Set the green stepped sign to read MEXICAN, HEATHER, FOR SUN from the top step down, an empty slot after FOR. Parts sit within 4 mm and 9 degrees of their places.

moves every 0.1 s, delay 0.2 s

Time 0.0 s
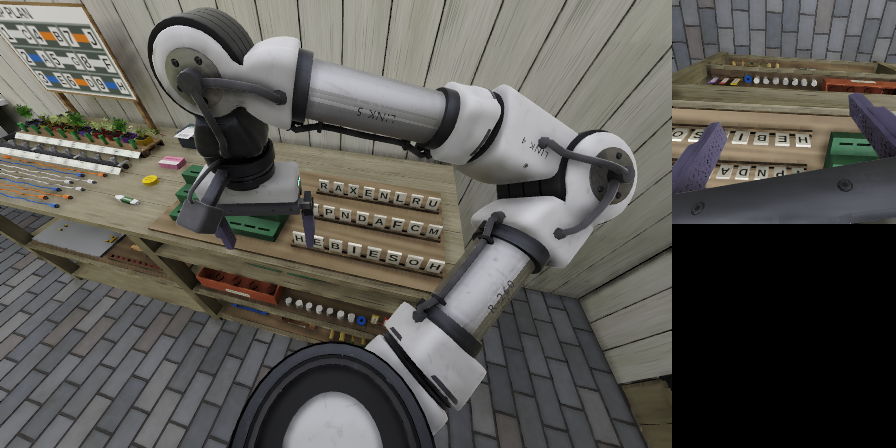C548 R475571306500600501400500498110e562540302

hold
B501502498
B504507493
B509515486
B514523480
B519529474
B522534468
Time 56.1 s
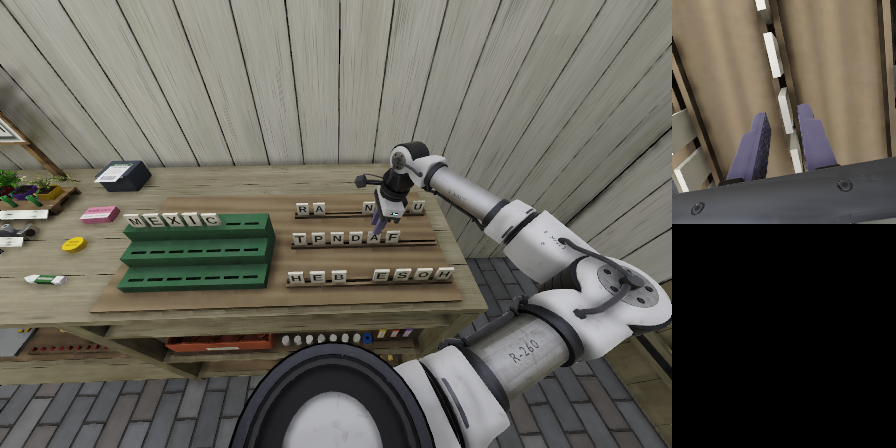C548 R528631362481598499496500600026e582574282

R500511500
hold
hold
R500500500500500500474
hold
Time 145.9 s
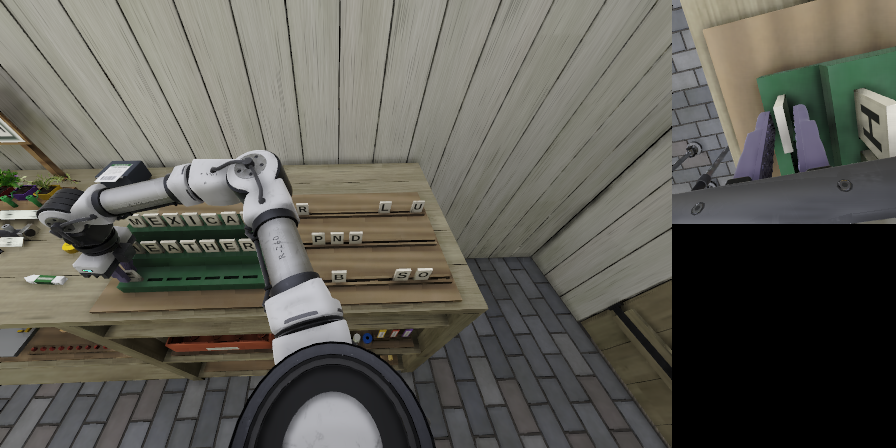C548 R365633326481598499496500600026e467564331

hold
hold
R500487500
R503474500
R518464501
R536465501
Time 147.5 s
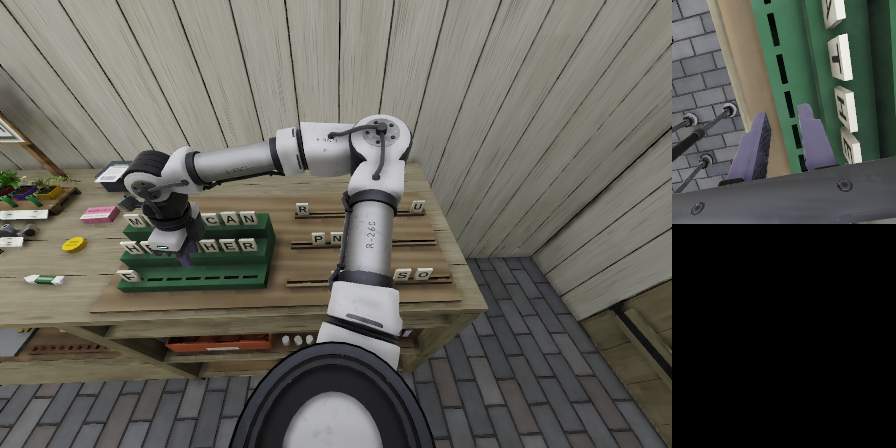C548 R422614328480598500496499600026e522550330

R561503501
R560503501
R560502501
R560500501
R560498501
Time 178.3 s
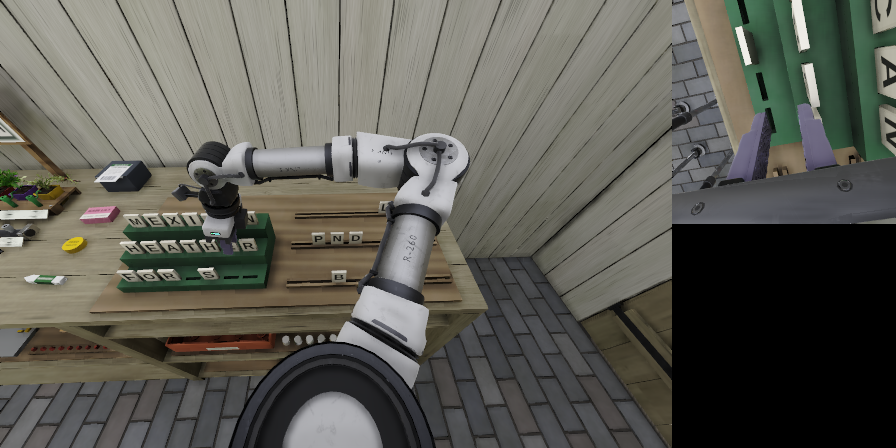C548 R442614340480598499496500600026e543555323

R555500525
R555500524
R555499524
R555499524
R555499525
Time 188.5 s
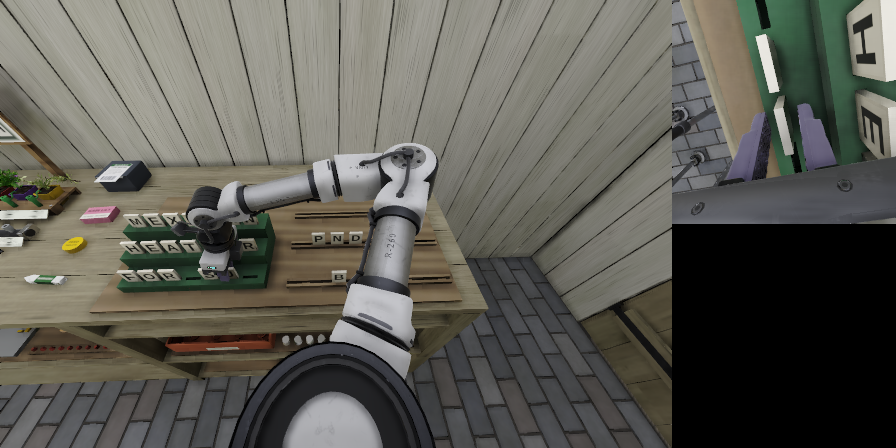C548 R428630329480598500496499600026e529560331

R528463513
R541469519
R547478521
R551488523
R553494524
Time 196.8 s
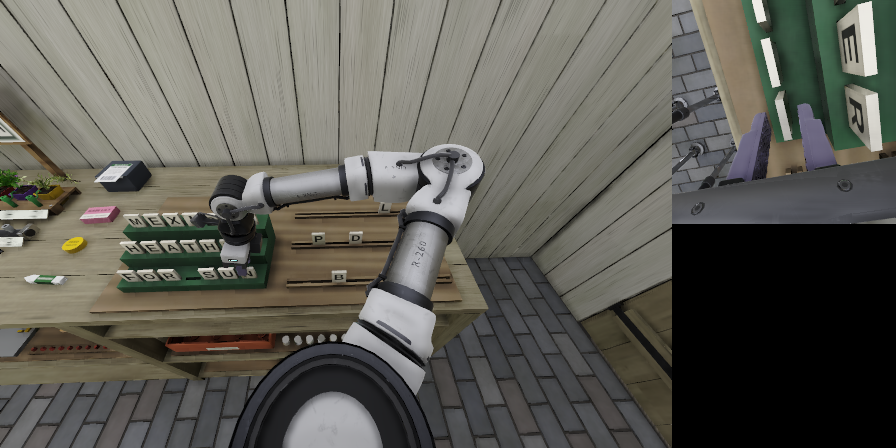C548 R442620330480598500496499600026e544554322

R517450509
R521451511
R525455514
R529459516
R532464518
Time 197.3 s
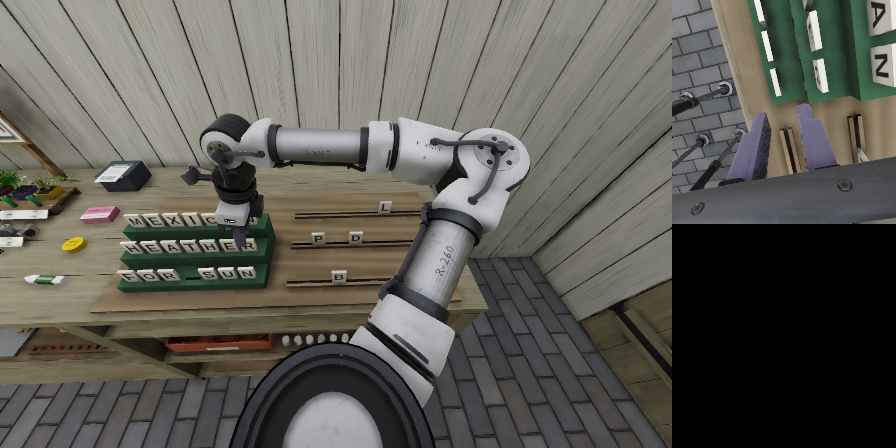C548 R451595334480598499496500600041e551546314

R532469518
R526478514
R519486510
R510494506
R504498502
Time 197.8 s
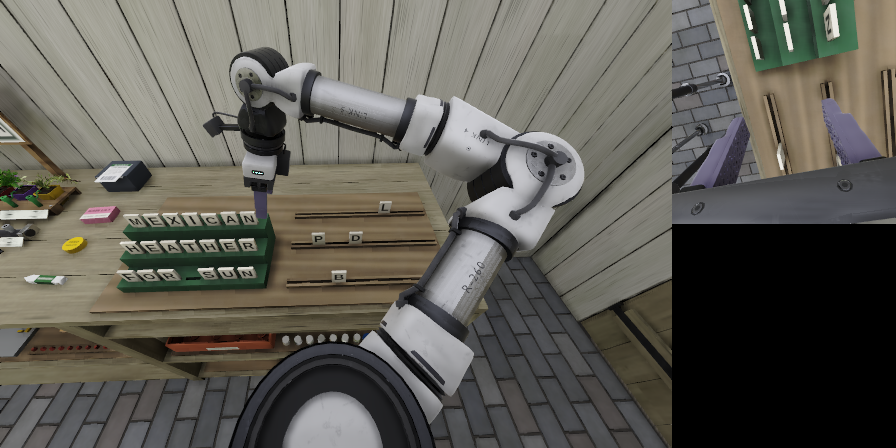C548 R464582341480598499496500600066e558545308

hold
hold
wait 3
R499500500
hold
hold
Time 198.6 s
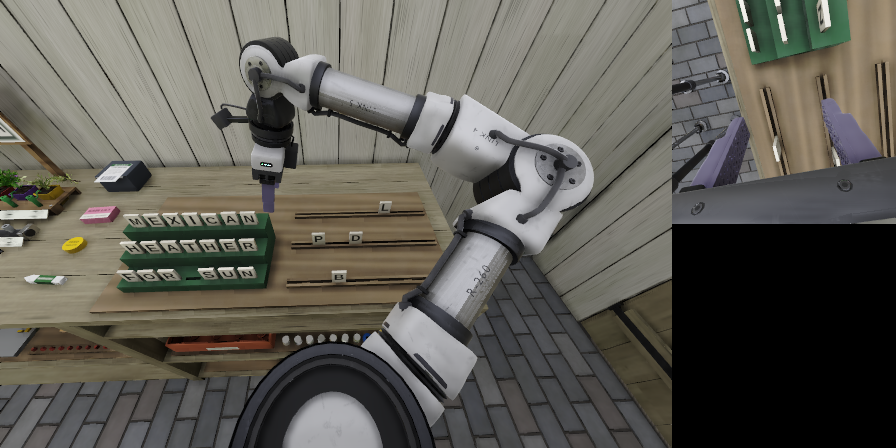C548 R465581342480598499496500600066e558545307

hold
hold
hold
hold
hold
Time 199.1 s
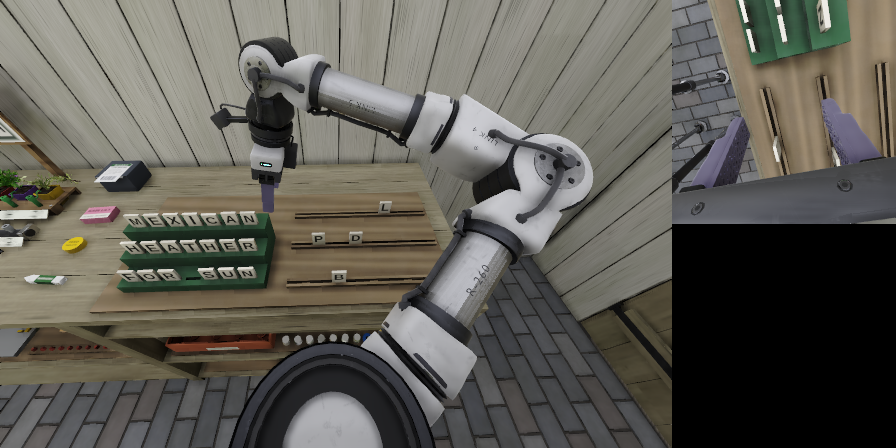C548 R465581342480598499496500600066e558545308

hold
hold
hold
hold
hold
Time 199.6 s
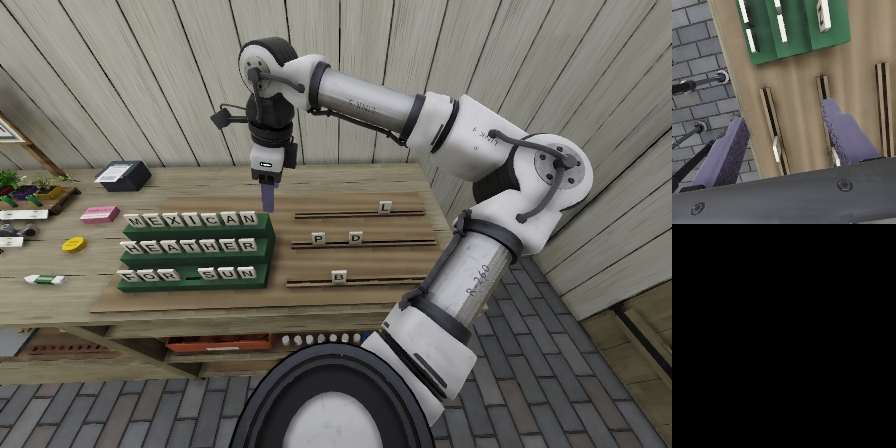C548 R465581342480598499496500600066e558545308

done
